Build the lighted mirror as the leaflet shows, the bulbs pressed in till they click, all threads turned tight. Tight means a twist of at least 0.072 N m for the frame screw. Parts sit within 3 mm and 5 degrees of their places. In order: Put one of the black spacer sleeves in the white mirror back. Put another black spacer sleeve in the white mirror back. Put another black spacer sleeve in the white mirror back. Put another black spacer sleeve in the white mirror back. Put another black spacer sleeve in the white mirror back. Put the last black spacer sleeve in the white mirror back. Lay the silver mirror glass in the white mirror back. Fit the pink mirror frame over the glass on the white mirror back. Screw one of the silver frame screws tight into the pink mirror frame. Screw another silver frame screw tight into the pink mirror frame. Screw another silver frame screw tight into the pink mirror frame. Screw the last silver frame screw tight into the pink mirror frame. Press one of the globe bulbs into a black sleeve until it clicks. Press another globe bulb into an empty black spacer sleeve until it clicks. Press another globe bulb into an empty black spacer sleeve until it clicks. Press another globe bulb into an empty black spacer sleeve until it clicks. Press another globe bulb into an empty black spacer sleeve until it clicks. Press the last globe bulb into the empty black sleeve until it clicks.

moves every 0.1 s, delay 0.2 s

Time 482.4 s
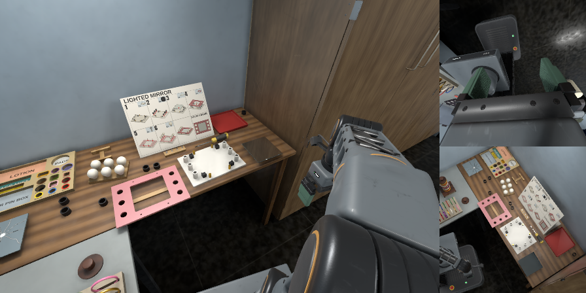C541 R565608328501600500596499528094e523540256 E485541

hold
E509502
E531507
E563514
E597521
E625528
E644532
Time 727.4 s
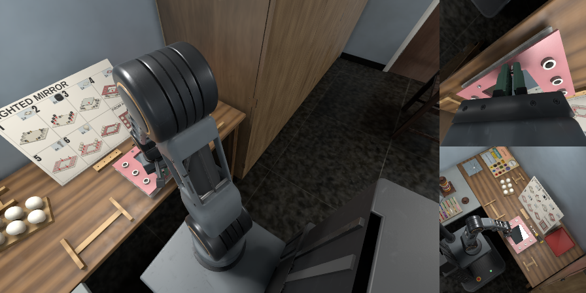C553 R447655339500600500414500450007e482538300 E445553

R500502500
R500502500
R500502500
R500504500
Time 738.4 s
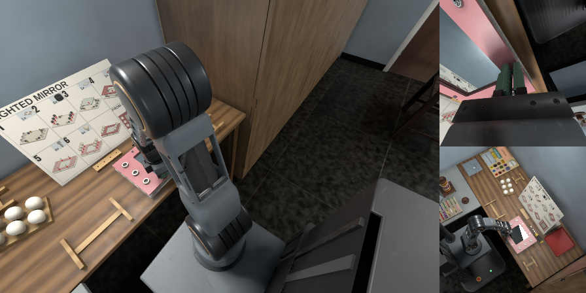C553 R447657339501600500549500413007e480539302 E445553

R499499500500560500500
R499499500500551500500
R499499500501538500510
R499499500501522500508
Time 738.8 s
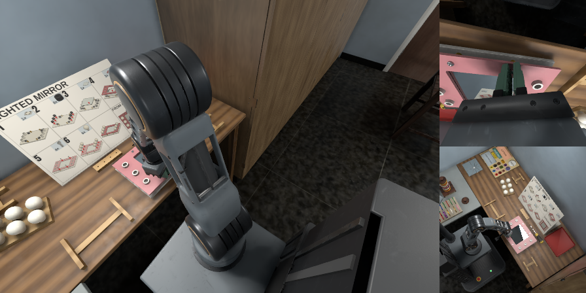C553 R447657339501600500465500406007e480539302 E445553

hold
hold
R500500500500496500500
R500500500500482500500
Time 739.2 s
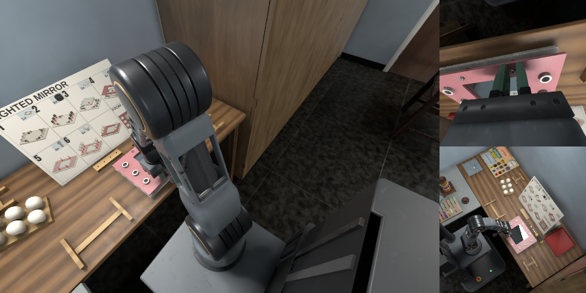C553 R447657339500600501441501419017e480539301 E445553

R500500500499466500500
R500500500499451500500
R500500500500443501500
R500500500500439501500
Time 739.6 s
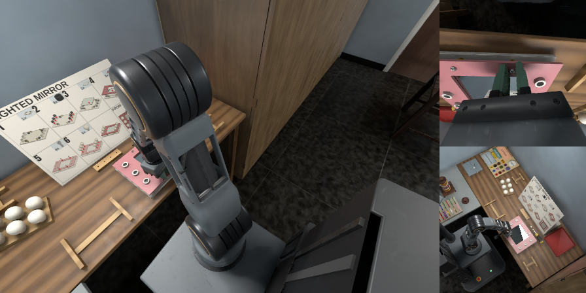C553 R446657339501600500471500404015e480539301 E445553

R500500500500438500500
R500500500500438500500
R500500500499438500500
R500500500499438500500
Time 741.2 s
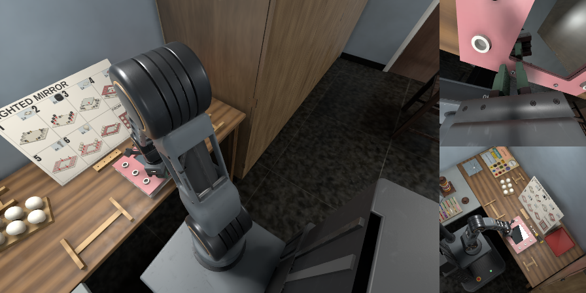C553 R446657339500600500489500599015e480539302 E445553

R500500500500438500500
R500500500500438500500
R500500500499438500500
R500500500499438500500
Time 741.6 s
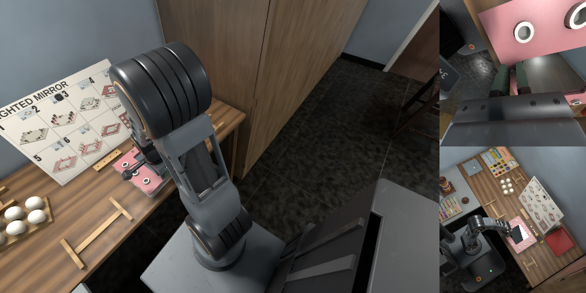C553 R447657339500600501416500554015e480539302 E445553

R500500500500440501485
R500500500500449501500
R500499500500462500500
R500500500500479500500
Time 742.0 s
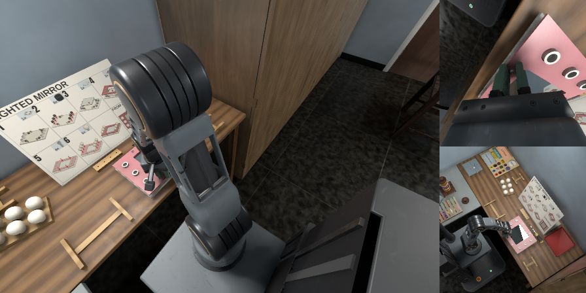C553 R447657339500600500404500471015e480539302 E445553

R500500500500492500500
hold
hold
hold
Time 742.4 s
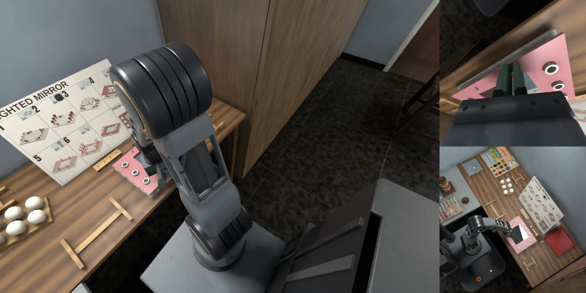C553 R447657339500600500415501447007e480539301 E445553

hold
R500500500500517500500
R500500500500536500500
R500500500500550500500
R500500500500558500500
R499500500500561500500
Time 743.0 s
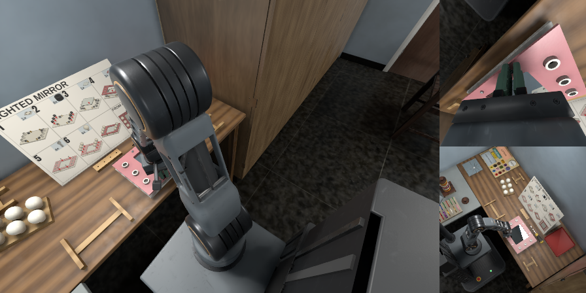C553 R447657339500600500405500468007e480539302 E445553

R499500500500562499500
R499500500500562499500
R499500500500562499500
R499500500501562500500
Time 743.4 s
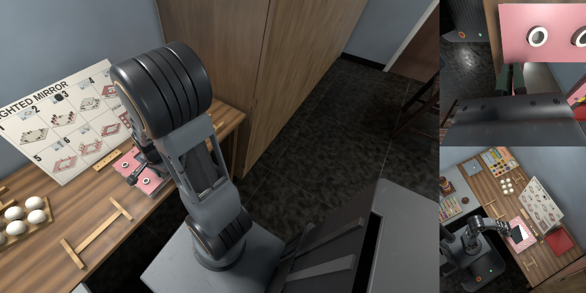C553 R447657339500600500414500551007e480539302 E445553

R499500500501561500500
R499500500500562500500
R499500500500562500500
R499500500500562500500
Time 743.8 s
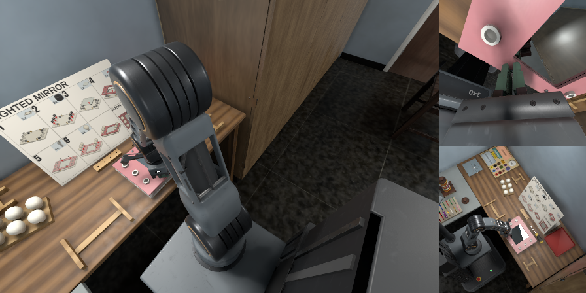C553 R447657339500600501485499599007e480539301 E445553

R500500500500562500500
R500500500500562500500
R499500500500562500500
R499500500500562500500
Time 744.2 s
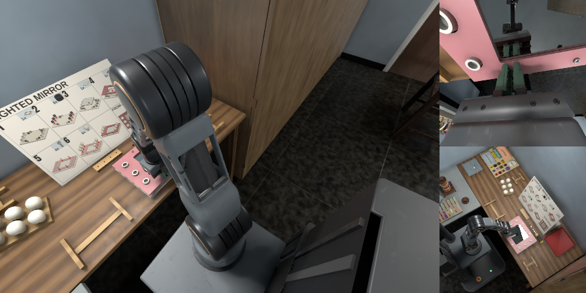C553 R447657339500600500568500574007e480539302 E445553

R499500500501562500500
R499500500501562499500
R500500500500562499500
R500500500500562500500
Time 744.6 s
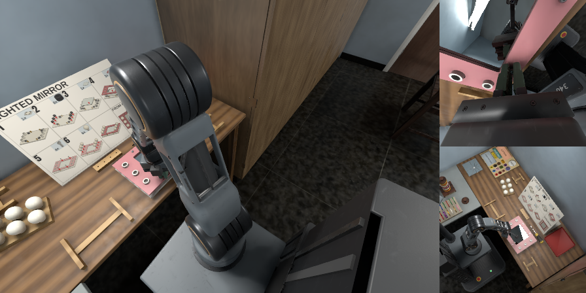C553 R447657339500600500600500494007e480539302 E445553

R500500500500562500500
R500500500500562500500
R500500500500562500500
R500500500500562499500
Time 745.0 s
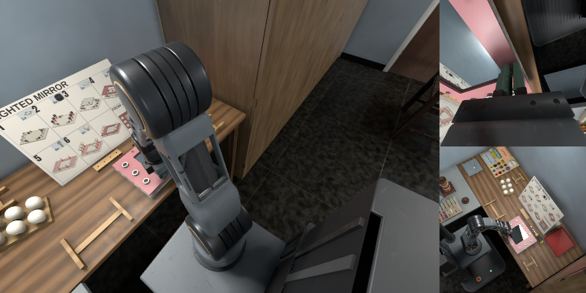C553 R447657339500600500558500419007e480539302 E445553

R500500500500560499500
R500500500501551500500
R500500500501539500510
R500500500500521500508
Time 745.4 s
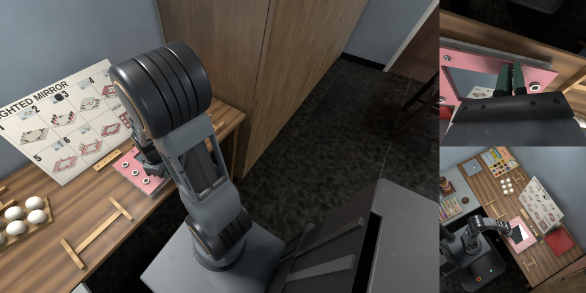C553 R447657339500600500474500403007e480539302 E445553

hold
R500500500500501500500
R500500500500497500500
R500500500500483500500
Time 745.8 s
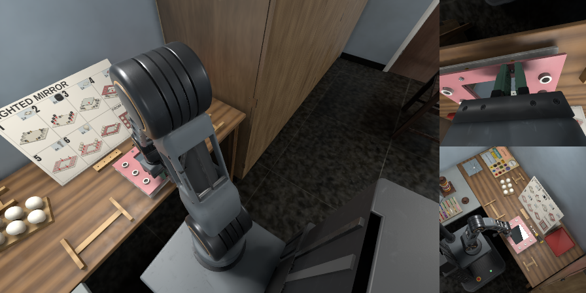C553 R447657339500600500442500419016e480539302 E445553

R500500500500466500500
R500500500500451500500
R500500500500442500500
R500500500500438500500
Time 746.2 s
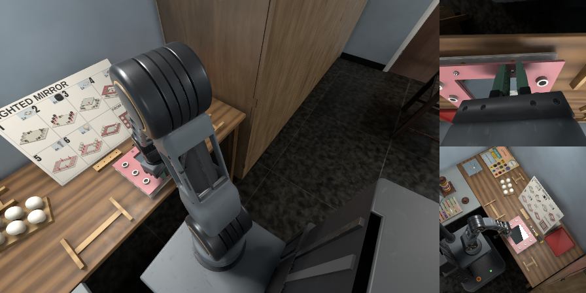C553 R447657339500600500462500407015e480539302 E445553

R500500500499438500500
R500500500499438500500
R500500500500438500500
R500500500500439501500
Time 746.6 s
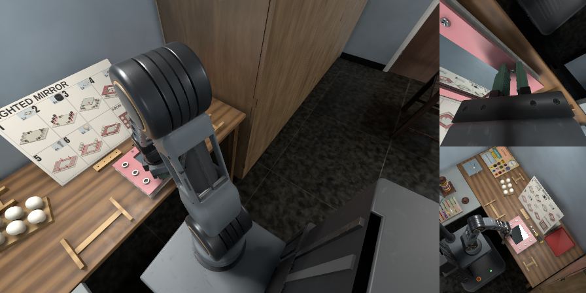C553 R447657339500600500545500411015e480539302 E445553

R500500500499439500500
R500500501499438500500
R500500500500437500500
R500500500500437501500
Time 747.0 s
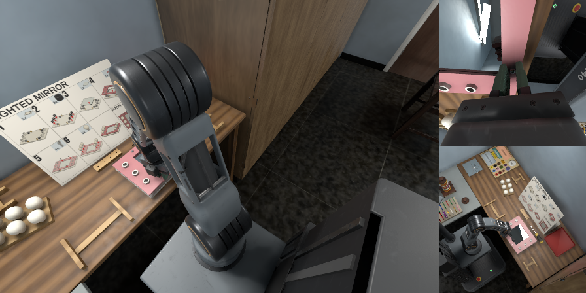C553 R447658339500600500598500478015e480539302 E445553

R500500500500438500500
R500500500500438500500
R500500500500439500500
R500499500499438500500
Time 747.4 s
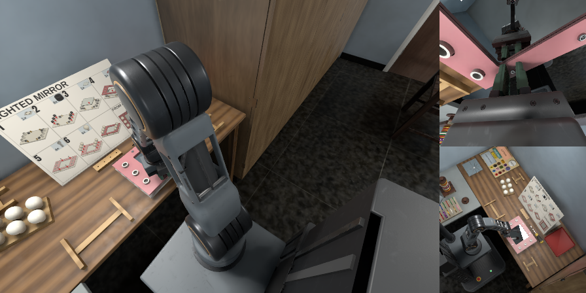C553 R447658339500600501578500563015e480539302 E445553

R500499500499438500500
R500500500500438500500
R500500500500438500500
R500500500500437500500
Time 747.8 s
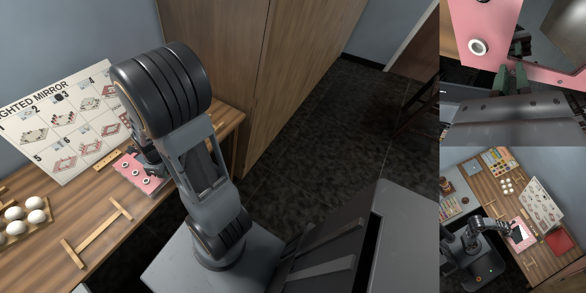C553 R447657339500600500500500600015e480539302 E445553

R500500500499438500500
R500500500499438500500
R500500500500438501500
R500500500500438501500
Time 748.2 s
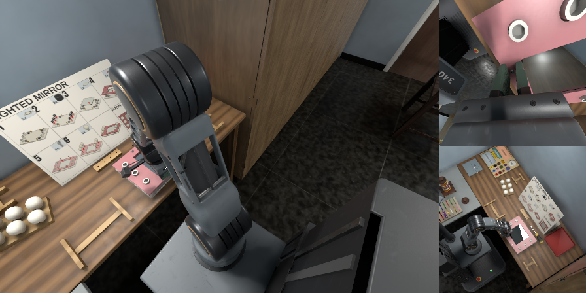C553 R447657339501600500422500563015e480539302 E445553

R500500500500440500485
R500500501500449500500
R500500500500462500500
R500500500500479500500
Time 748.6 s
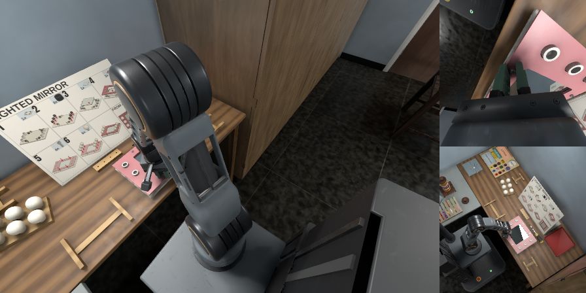C553 R446657339500600501402500480015e480539302 E445553

R500500500500492500500
hold
hold
hold
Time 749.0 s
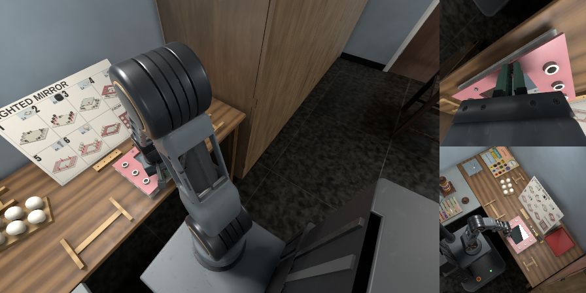C553 R447657339500600501415501447007e480539302 E445553

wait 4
R500501500
hold
hold
R500501500500517500500
R500501500500536500500
R500501500500550500500
R500501500500558500500
